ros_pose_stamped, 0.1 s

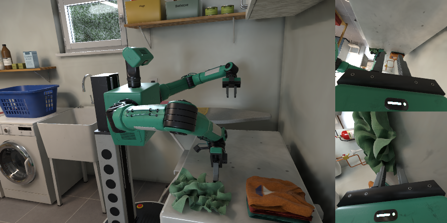R 500 -323 26, 0 -76 -65, 1 65 -76, 28. L 573 269 254, -1 -71 -71, 100 -1 -1, 33. Base. Camera 536 -1165 551, -24 93 -26, 97 24 -6
right_pose: {position: {x: 0.4996, y: -0.3231, z: 0.0264}, orientation: {x: -0.005, y: -0.907, z: 0.420, w: 0.000}}
right_gripper: {position: 0.0277}
left_pose: {position: {x: 0.5726, y: 0.2687, z: 0.2540}, orientation: {x: 0.654, y: 0.652, z: -0.273, w: 0.267}}
left_gripper: {position: 0.0326}
base: {forward: 0.0000, left: 0.0000, turn_left: 0.000}

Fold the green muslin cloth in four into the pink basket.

right_pose: {position: {x: 0.5012, y: -0.3223, z: 0.0231}, orientation: {x: -0.001, y: -0.907, z: 0.420, w: -0.001}}
right_gripper: {position: 0.0148}
left_pose: {position: {x: 0.5724, y: 0.2687, z: 0.2540}, orientation: {x: 0.655, y: 0.652, z: -0.273, w: 0.267}}
